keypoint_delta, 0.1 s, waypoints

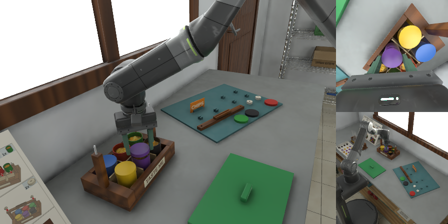R -108 419 554, 0 100 0, -96 0 -29, 59. Base. Camera 526, -3 48 88, 100 5 0

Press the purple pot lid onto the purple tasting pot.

R496508514495499476515498481 B499500500
